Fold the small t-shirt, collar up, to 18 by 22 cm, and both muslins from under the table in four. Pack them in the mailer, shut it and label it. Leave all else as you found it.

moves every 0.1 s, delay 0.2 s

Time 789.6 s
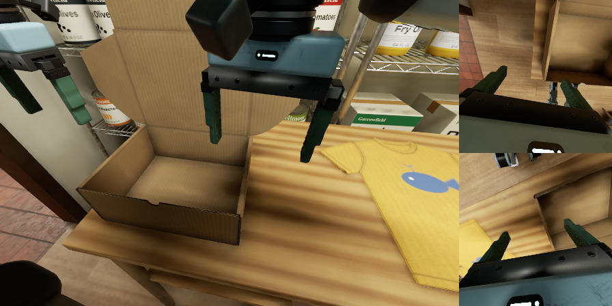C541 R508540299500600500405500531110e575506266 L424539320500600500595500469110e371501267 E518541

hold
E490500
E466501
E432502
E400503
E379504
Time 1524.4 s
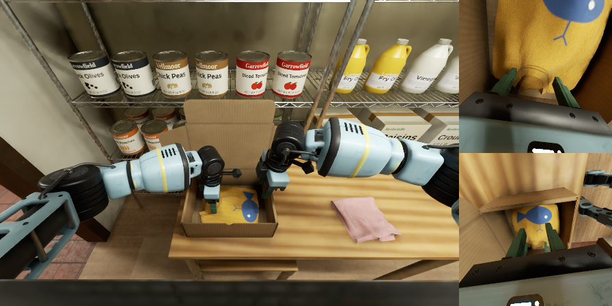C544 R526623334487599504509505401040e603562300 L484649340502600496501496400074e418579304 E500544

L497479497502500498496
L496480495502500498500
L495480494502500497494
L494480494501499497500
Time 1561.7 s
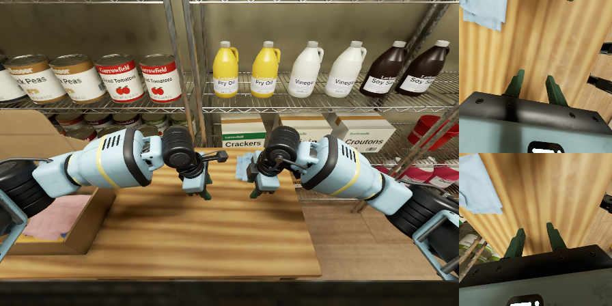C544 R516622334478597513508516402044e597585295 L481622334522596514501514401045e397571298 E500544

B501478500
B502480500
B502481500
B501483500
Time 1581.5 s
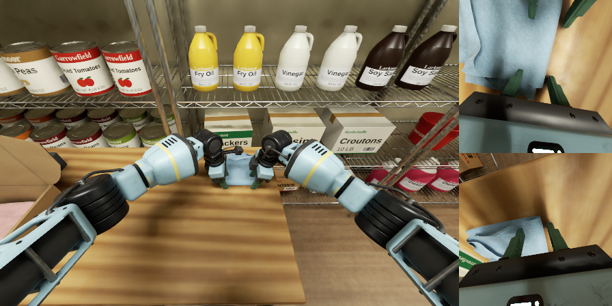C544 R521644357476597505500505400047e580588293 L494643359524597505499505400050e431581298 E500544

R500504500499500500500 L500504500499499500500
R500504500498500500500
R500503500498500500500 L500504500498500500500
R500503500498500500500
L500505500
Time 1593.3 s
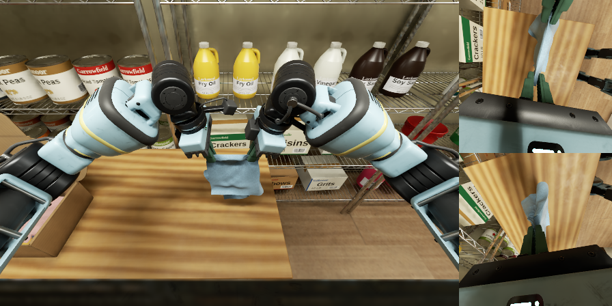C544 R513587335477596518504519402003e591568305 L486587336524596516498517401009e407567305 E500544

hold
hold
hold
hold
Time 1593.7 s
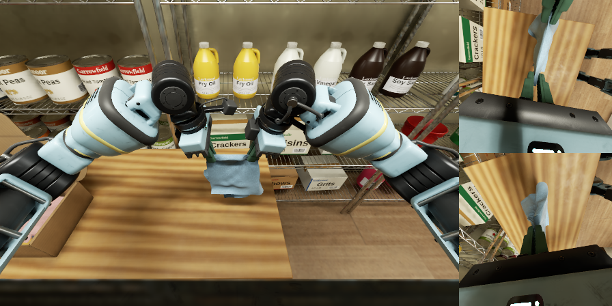C544 R513587335476596518504519402003e591568304 L486586336524596516498517401009e407567305 E500544

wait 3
B500501500
B500503500
B499505500
B499508500
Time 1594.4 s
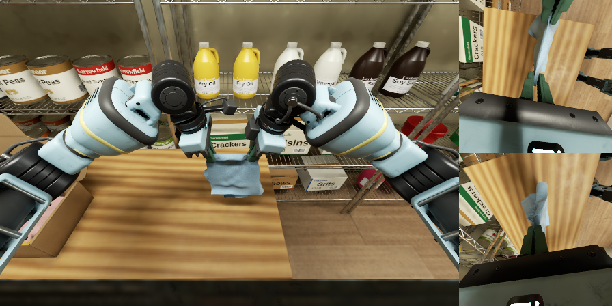C544 R513587335476596518504519402003e591568304 L486586336524596516498517401009e407567305 E500544

B499510500
B499512500
B499513500
B499515500
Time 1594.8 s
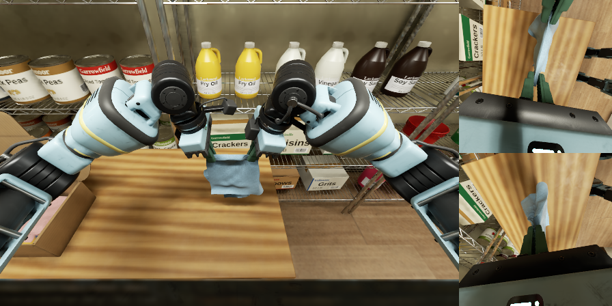C544 R513587335476596518504519402003e591568305 L486586336524596516498517402009e407567305 E500544

B499517500
B498519500
B498521500
B498523500
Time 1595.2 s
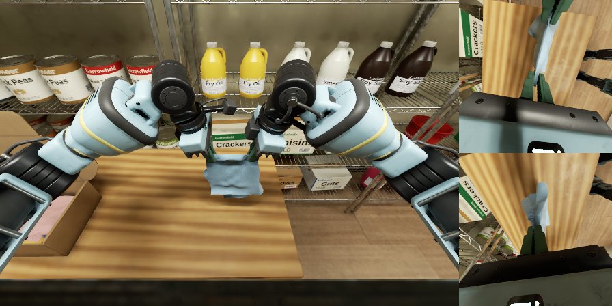C544 R513587335476596518504519402003e590568304 L486586336524596516498517401009e406567304 E500544

B498525500
B498526500
B498528500
B497530500
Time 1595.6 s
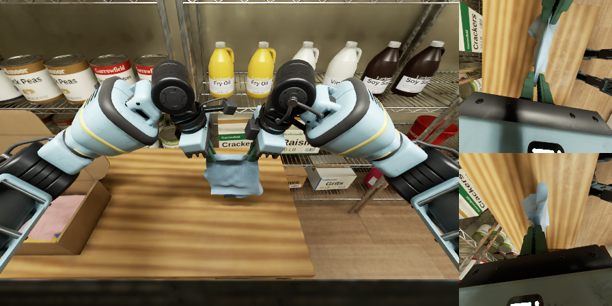C544 R513587335476596518504519402003e590568304 L486586336524596516498517402009e406567304 E500544

B497531500
B497532500
B497533500
B497535500
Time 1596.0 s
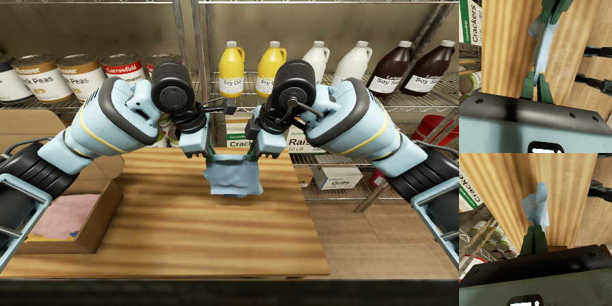C544 R513587335476596518504519402003e590568304 L486586336524596516498517402009e406567305 E500544

B497536500
B497537500
B497537501
B497538501
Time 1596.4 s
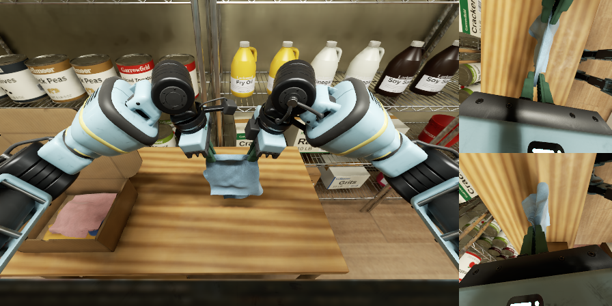C544 R513587335476596518504519402003e589568304 L486586336524596516498517401009e405567304 E500544

B497539500
B496540500
B496541500
B497541500
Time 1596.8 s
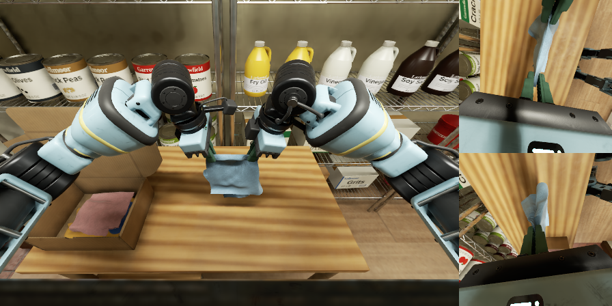C544 R513587335476596518504519402003e589568304 L486586336524596516498517401009e405567304 E500544

B497541500
B496541500
B496541500
B497541500
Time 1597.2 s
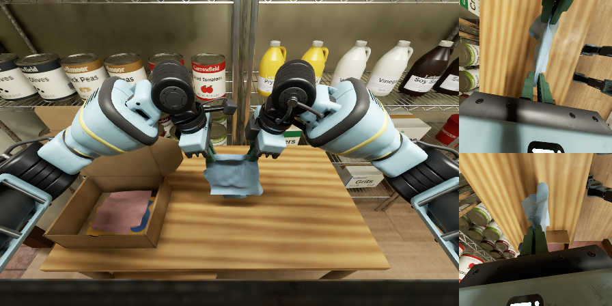C544 R513587335476596518504519402003e589568304 L486586336524596516498517402009e405567304 E500544

R500499500 B497541500
B496541500
B496541500
B497540500
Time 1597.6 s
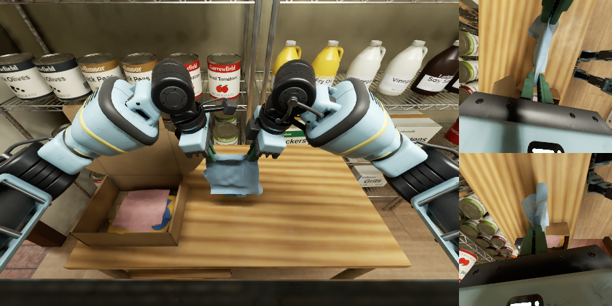C544 R513587335476596518504519402003e589568304 L486586336524596516498517402009e405567304 E500544

B497540500
B497539500
B496539500
B496537500
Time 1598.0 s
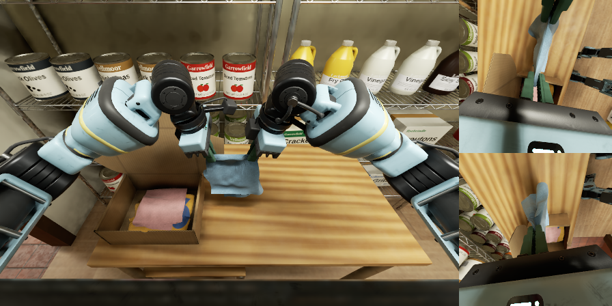C544 R513586335476596518504519402003e589568304 L486586336524596516498517402009e405567304 E500544

B497536500
B497535500
B497535500
B497533500
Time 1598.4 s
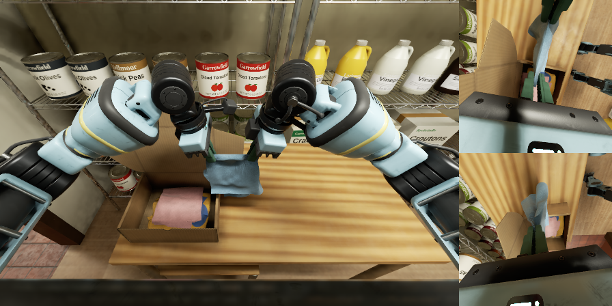C544 R513586335477596518504519402003e590568305 L486586336524596516498517402009e406567305 E500544

B498532501
B498530501
B497529500
B497527500
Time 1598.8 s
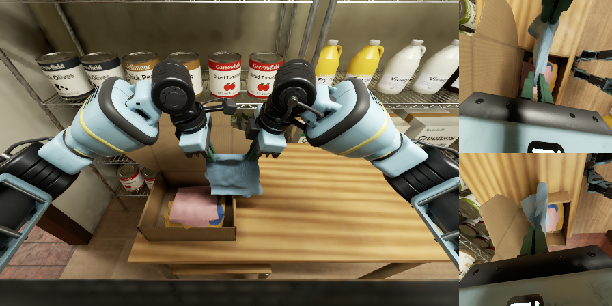C544 R513586335477596518504519402003e590568305 L486586336524596516498517402009e406567305 E500544

B498525500
B498524500
B498522500
B498520500
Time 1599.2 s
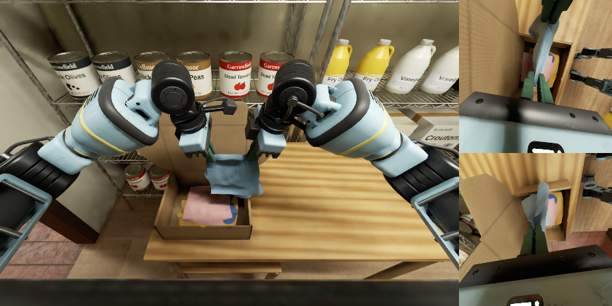C544 R513586335477596518504519402003e590568305 L486586336524596516498517402009e406567305 E500544

B499519500
B499517500
B499515500
B499513500
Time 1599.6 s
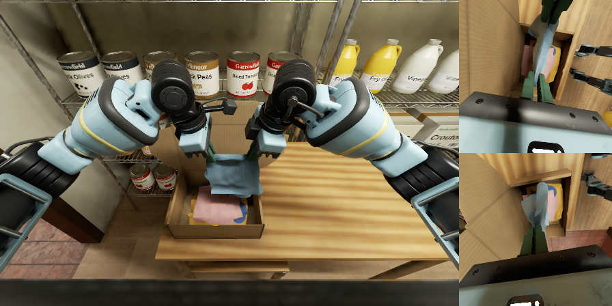C544 R513586335477596518504519402003e591568305 L486586336524596516498517402009e407567305 E500544

B499510500
B499508500
B499506500
B500505500
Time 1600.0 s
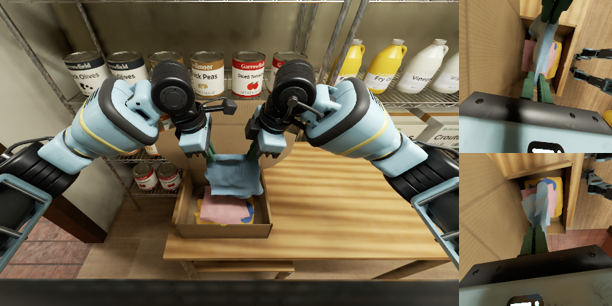C544 R513586335477596518504519402003e591568304 L486586336524596516498517402009e407567305 E500544

hold
hold
hold
hold
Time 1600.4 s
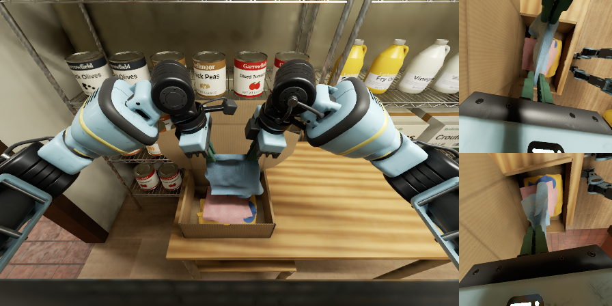C544 R513586335477596518504519402003e592568305 L486586336524596516498517402009e408567305 E500544

hold
hold
hold
hold
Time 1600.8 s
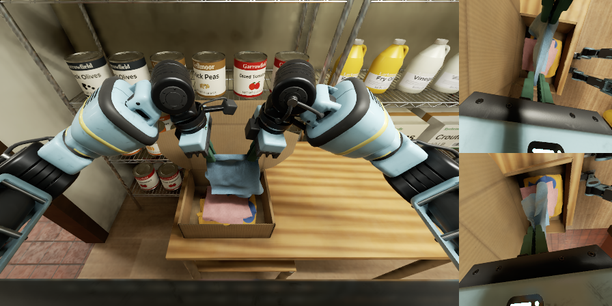C544 R513586335476596518504519402003e591568305 L486586336524596516498517402009e407567305 E500544

hold
hold
hold
hold
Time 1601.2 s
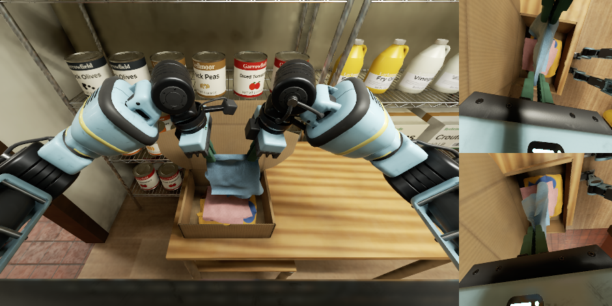C544 R513586335476596518504519402003e591568305 L486586336524596516498517402009e407567305 E500544

R499501503501500500500 L499501503501500500500
R497502507502499500500 L498502507502500500500
R495503512504499500500 L496504511504500500500
R494504515505499500500 L495505514505500500500
R495506515506499500500 L495506515505500499500
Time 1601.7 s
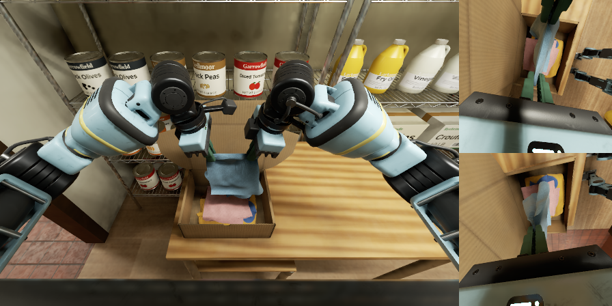C544 R512587337476595519505521402003e591568305 L486587338524595518498519402009e407567304 E500544

R495507514506499500500 L496506515506500499500
R496507514505499500500 L497507514506499500500
R497507514505499500500 L497508512505500500500
R498508513506499500500 L498509512505500499500
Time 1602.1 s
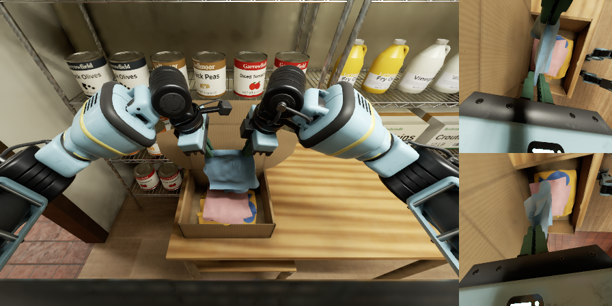C544 R509590343476593527507529405003e589569305 L484589344524593526499527404009e405569303 E500544

R499509512506499500500 L499509512506500499500
R500509512505500500500 L500509512506499500500
R500510513505500500500 L501510511506499500500
R500512512506499500500 L501512511505499500500
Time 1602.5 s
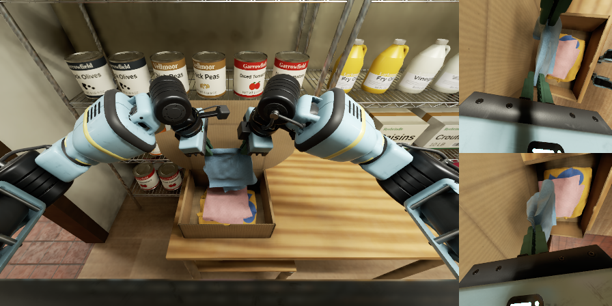C544 R509593349476591534508537407003e589571305 L483593349525591534499535406009e404571302 E500544

R500513511506499500500 L500513511505500500500
R500513510506500500500 L500512509506500500500
R500513509505500500500 L500513507506499500500
R500514505504499500500 L500514505505499500500
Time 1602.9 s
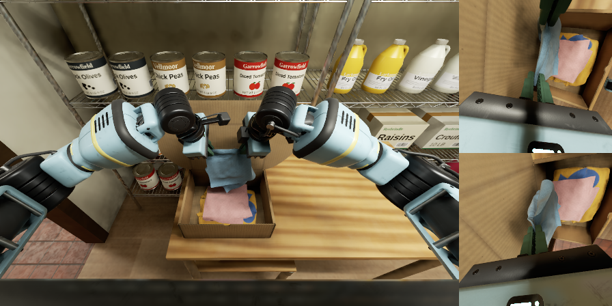C544 R509598354475588541509544411003e590574303 L483598354524588541500542409009e403574301 E500544

R500514503504500500500 L500514503503500500500
R500515502503500500500 L500515502502500500500
R500517501502500500500 L500517502502500500500
R500516501 L500517501
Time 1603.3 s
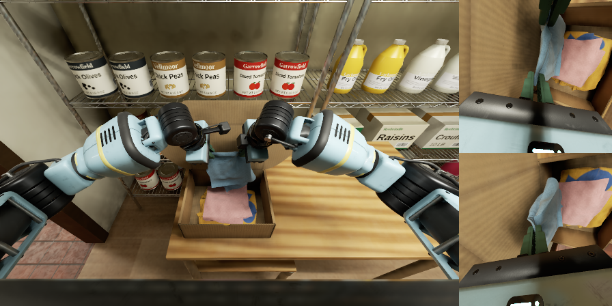C544 R509604356475585546509550414003e591577302 L483604356524585546501548412009e402577299 E500544

R500515501501500500500 L500515500501500500500
R500512499 L500512499
R500510496 L500511496
R500508491499500500500 L500508491498500500500
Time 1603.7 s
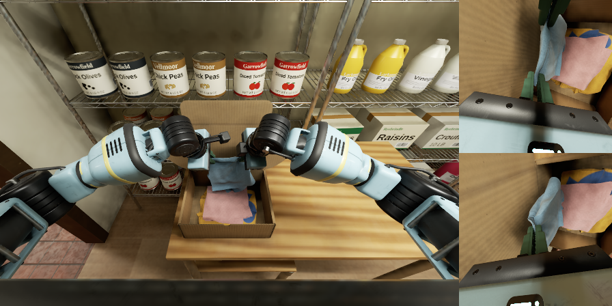C544 R509611356475584548509551414003e591581300 L483611356524584548501549413009e402581297 E500544

R500507487497500500500 L500506487497500500500
R501504490 L500503490
hold
hold
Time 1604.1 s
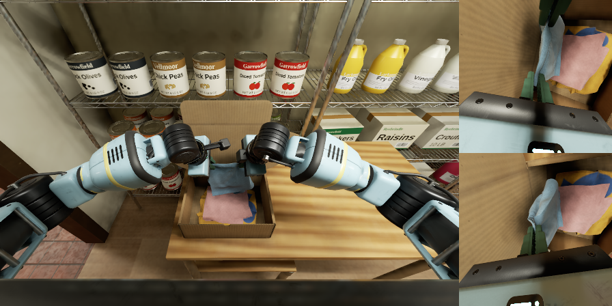C544 R509614352475586546509549413003e592582299 L483614352524586546501547412009e401582296 E500544

hold
L500500500
hold
R499499500
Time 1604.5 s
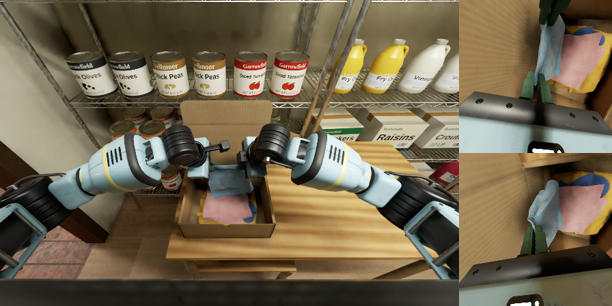C544 R509615352475586545509549413003e592582299 L483615352523586546501547412009e401582296 E500544

hold
R500499500
hold
hold
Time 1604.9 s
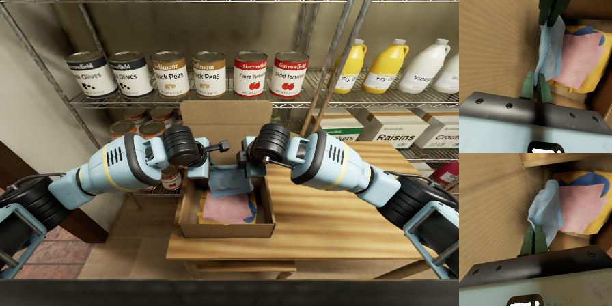C544 R509614352475586545509549413003e592582299 L483614352524586546501547412009e401582296 E500544

hold
R500503493499500500500e503498500 L500503493499500500500
R500506486498500500500 L500506486498500500500
R500508485498500500500 L500508484498500500500
R500509486498500500500 L500508486498500500500
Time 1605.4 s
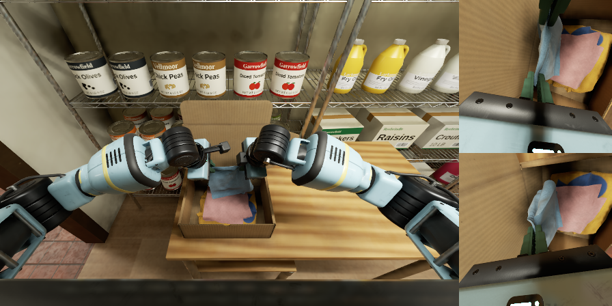C544 R509615349476586544509547412003e593582298 L483616349523586545501546411009e401583295 E500544

R500510487498500500500 L500510487498500500500
R500510487498500500500 L500510488498500500500
R500510488498500500500 L500510488498500500500
R500511488498500500500 L500511488498500500500
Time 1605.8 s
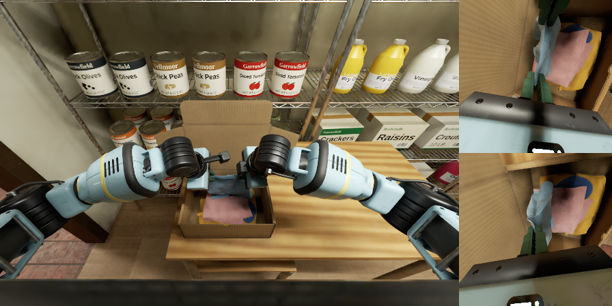C544 R509619343475587542509545411003e594585297 L483620343524587542501543410009e399585293 E500544

R500511488498500500500 L500511488498500500500
R500511489498500500500 L500511488498500500500
R500511489498500500500 L500511489498500500500
R500512489 L500512489
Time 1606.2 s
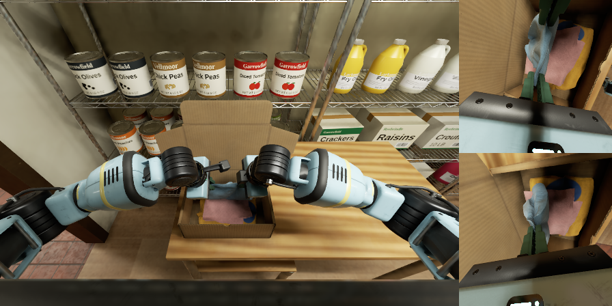C544 R509624338475589539509543410003e595588295 L483624338524589540501541409009e399588291 E500544

R500512489499500500500 L500511490499500500500
R500512489498500500500 L500512490498500500500
R500512490 L500512490
R500512491499500500500 L500513490499500500500
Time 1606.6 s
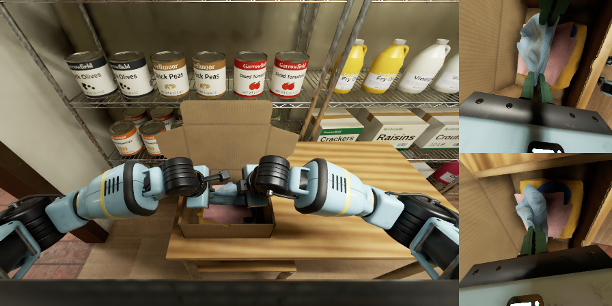C544 R509629334475589537509540409003e596591292 L483629334524590538501539408009e398591289 E500544

R500513491499500500500 L500513491499500500500
R500513492498500500500e502503497 L500513491
R500513492 L500513491498500500500
R500513492499500500500 L500513491
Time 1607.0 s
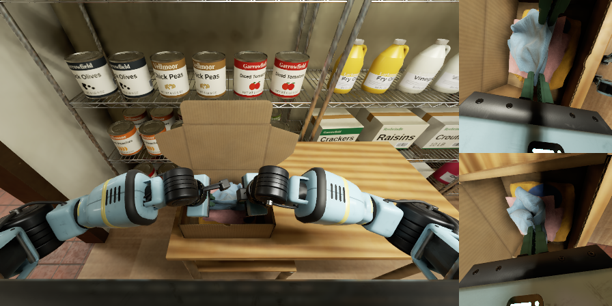C544 R509634330475590536509539408003e596593290 L483635330524590537501537407009e397593287 E500544

R500514492499500500500 L500514492498500500500
R500514493498500500500 L500513493
R501511494 L500511495
R500508496 L500508496499501500500
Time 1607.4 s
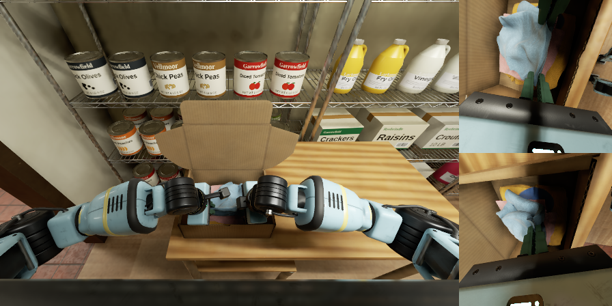C544 R509640326475591534509537407003e597595288 L483641326523591534501535406009e397596285 E500544

R500504498 L500504498
hold
hold
hold
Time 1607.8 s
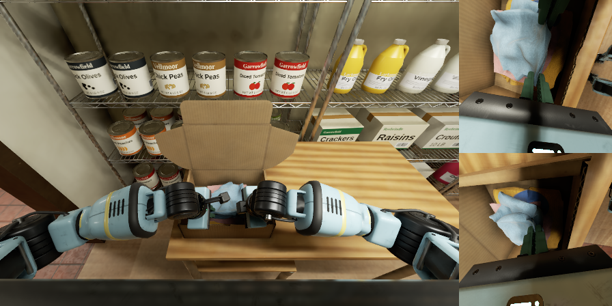C544 R509642325475591533509536407003e597597287 L483643325524591533500534406009e397597284 E500544

R500496502 L500496501
R500491504 L500491503e499493505
R499485506 L499485506
R499481508 L499482509
R499480509 L499480509
R499480509e498488510 L499480510
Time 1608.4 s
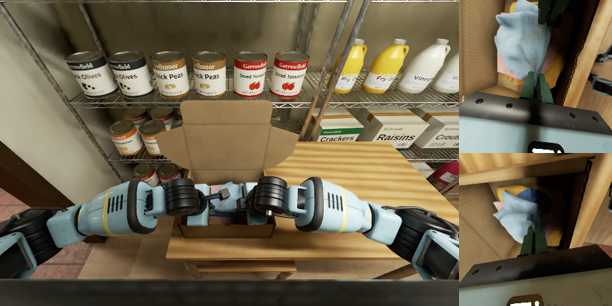C544 R509638327475591533509536407003e596594290 L483638327524591533500534406009e397593286 E500544

R499481510499500500500 L499480511499500500500
R499481511498500500500 L500481511
R500481512497500500500 L501481512498500500500
R500481513 L500482512
